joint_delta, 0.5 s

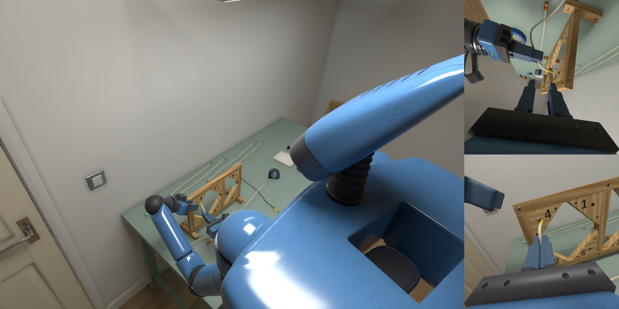R joints -42 3 86 -84 -35 -92, 582 57 205, 99 11 -7, 10 -99 -5, 5. L joints 8 23 98 54 -104 -57, 590 115 299, 20 -76 -61, 95 31 -6, 27. Torso joints 758. Base. Camera -192 452 1215, 66 -45 -60, -54 -84 4

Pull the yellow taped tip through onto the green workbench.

R505527467493505508496 B500500500
